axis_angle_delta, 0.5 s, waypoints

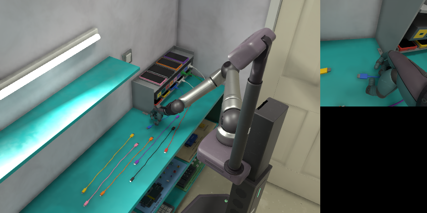R 561 35 839, 18 40 -90, 91 -41 0, 15, tips 17 26 106, 17 68 108, 7 44 75, -10 40 66, -21 39 59. Base. Camera -438 1069 2165, 52 -57 -64, -73 -68 1

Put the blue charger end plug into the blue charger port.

position: 1.1 2.2 -3.2; rotation: -0.01 -0.01 1.00 18.2; gripper: 1.5; thumb: 0.0 0.1 0.0; index: 0.0 0.1 0.1; middle: 0.0 0.0 0.0; ring: 0.0 0.0 0.0; little: 0.0 0.0 0.0
base: 0.0 0.0 0.0
